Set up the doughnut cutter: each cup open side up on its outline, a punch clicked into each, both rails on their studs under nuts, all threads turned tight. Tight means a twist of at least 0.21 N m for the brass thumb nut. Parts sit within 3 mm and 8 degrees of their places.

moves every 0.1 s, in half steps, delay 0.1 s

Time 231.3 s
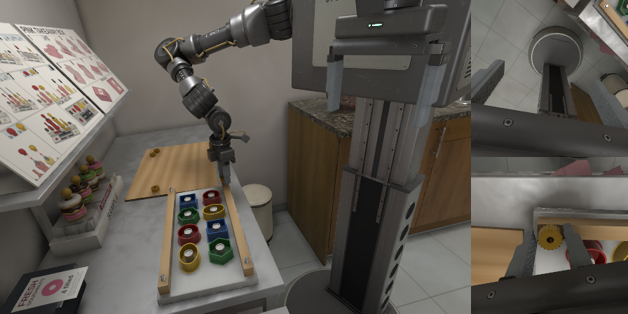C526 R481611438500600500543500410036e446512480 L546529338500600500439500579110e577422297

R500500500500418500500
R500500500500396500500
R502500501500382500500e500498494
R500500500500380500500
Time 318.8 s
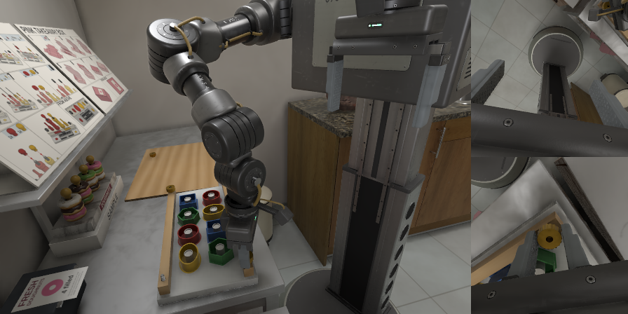C526 R497611351500600500479500402028e467504390 L546529338500600500439500579110e577422297

hold
R502500501500514500500
R502500501500540500500
R502500501500572500500
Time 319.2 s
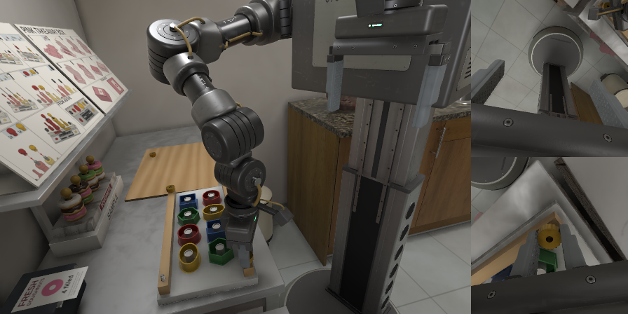C526 R497611351500600500473500404027e467504390 L546529338500600500439500579110e577422297

R502500501500600500500
R502500501498618499500
R502500501498624499500
R502500501498626499500
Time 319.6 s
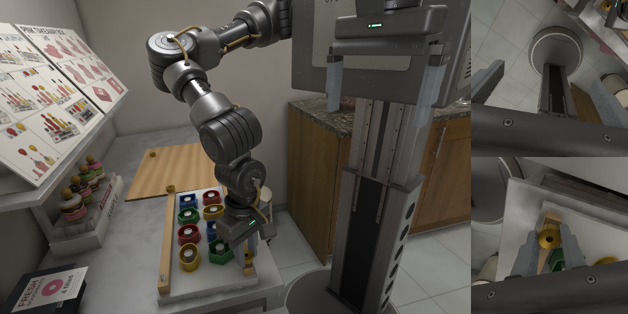C526 R497611351500600500420500441027e466509393 L546529338500600500439500579110e577422297

R502500501500626500500
R502500501500610500500
R502500501500580500500
R502500501501554498500
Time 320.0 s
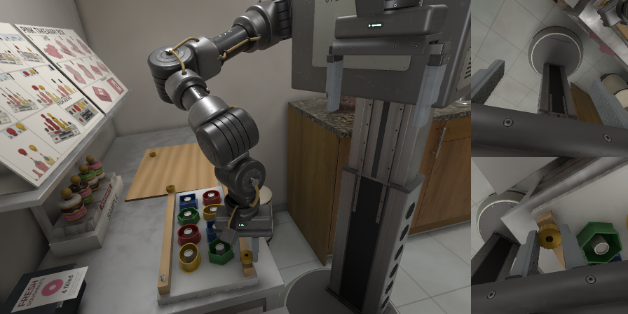C526 R497611351500600500401500513027e465516396 L546529338500600500439500579110e577422297

R502500501501544498500e500498500
R502500501500542500500e501492496
R500500500500542500500
R500500500500558500500e500500500
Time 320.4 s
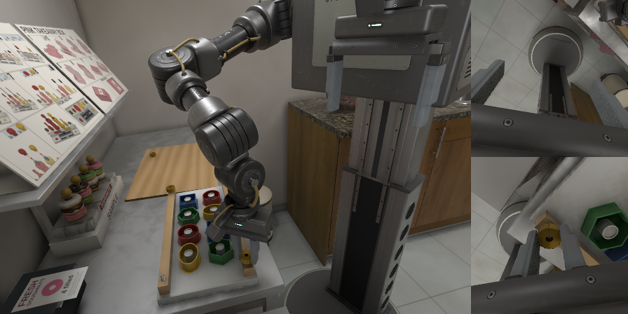C526 R497611351500600500409500542027e465516396 L546529338500600500439500579110e577422297

R500500500500586500500e500500500
R500500500500612500500e501500498
R500500500500624500500e500500500
R500500500500626500500e500500500
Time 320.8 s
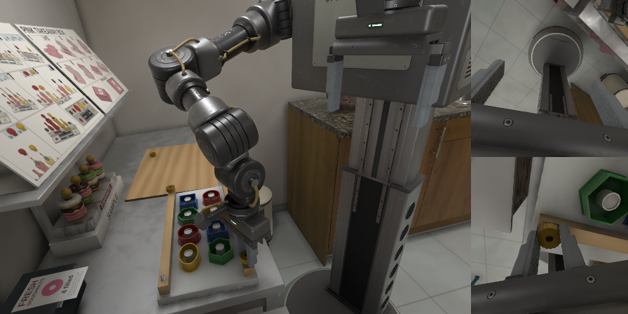C526 R497611351500600500448500585026e465516396 L546529338500600500439500579110e577422297

R500500500500626500500e500500500
R500500500500608500500
R500500500500580500500e500502500
R500500500500556500500e500494497
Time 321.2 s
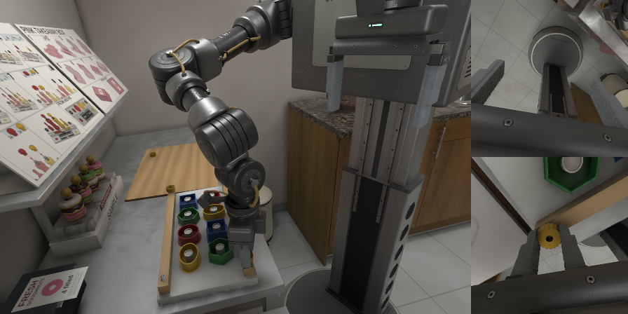C526 R497611351500600500521500598026e465517396 L546529338500600500439500579110e577422297

R500500500500544500500
R500500500500542500500
R500500500500542500500e499506504
R500500500500558500500e500500500
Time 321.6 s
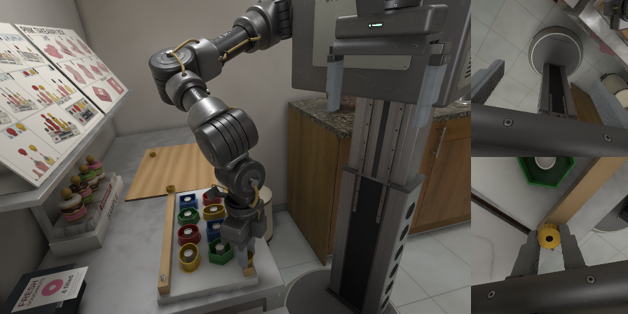C526 R497611351500600500550500587026e465517396 L546529338500600500439500579110e577422297

R502500501500588500500e500494497
R502500501500612500500e500492497
R502500501500622500500e500500500
R502500501500624500500e500500500
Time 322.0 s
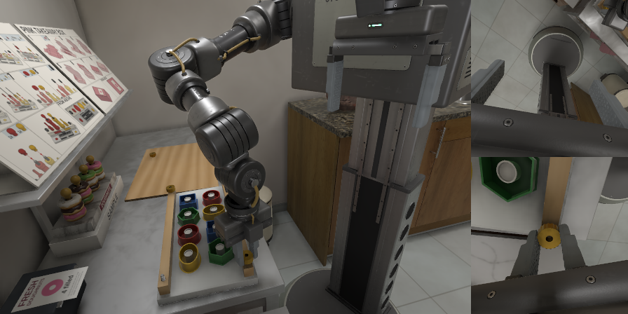C526 R497611351500600500590500544026e465516396 L546529338500600500439500579110e577422297

R502500501500628500500e500506503
R502500501500626500500
R502500501500626500500
R502500501500604500500e501524511
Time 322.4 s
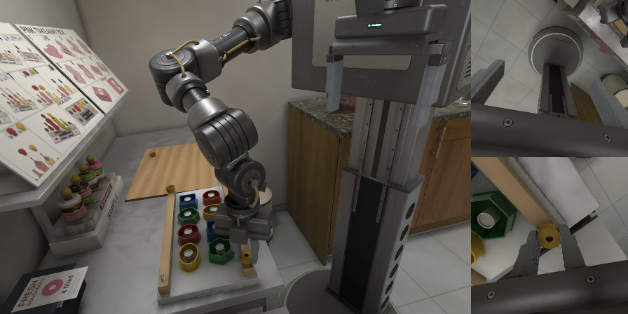C526 R497611351500600500593500464026e465517397 L546529338500600500439500579110e577422297

R502500501500566500500
R502500501500534500500
R502500501500518500500
R502500501500516500500
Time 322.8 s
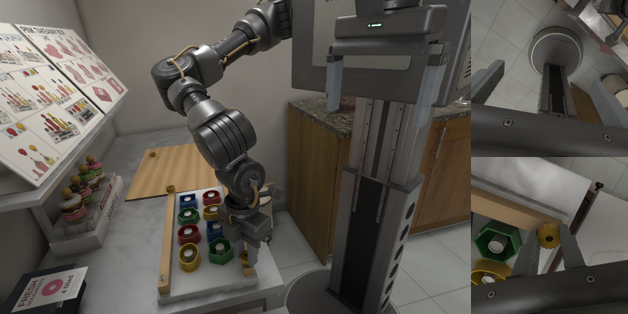C526 R497611351500600500570500429026e466521398 L546529338500600500439500579110e577422297

R502500501500516500500
R502500501500516500500
R503500500500514500500e502522510
R501502498498514499500e507544516
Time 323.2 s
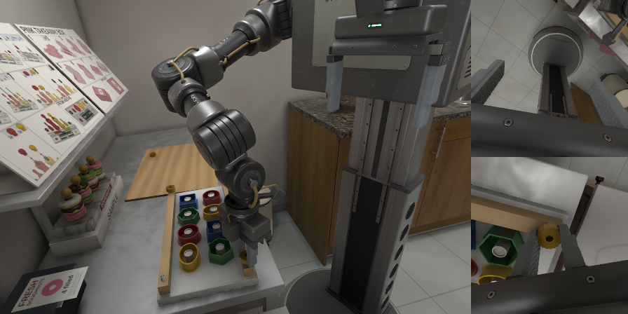C526 R497611351500600500562500422026e466522398 L546529338500600500439500579110e577422297

R500502500498512499500e510552519
hold
R500502500500502500500
hold
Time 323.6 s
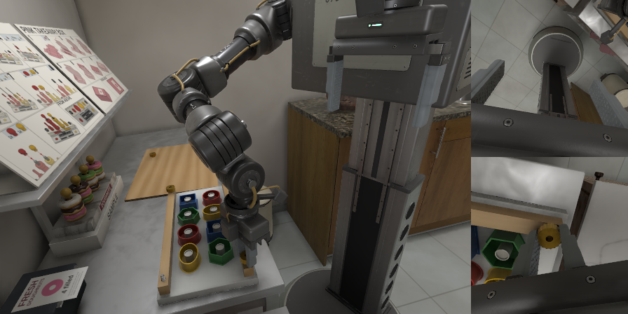C526 R497611351500600500557500418026e467529401 L546529338500600500439500579110e577422297

hold
R500502500500500500510
hold
hold
hold
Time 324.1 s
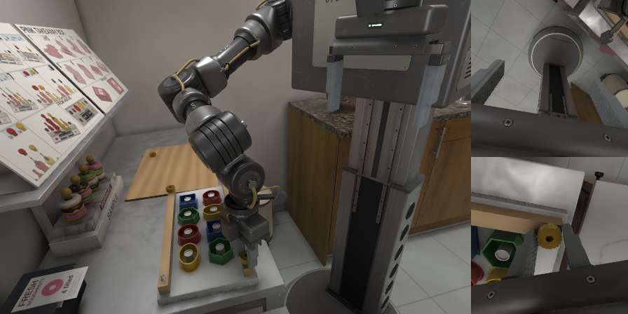C526 R497611351500600500556500417036e467529401 L546529338500600500439500579110e577422297

R502498501500492500500
R502498501500466500500e492470491
R502498501500434500500e487438478
R500498500500404500500e488424471
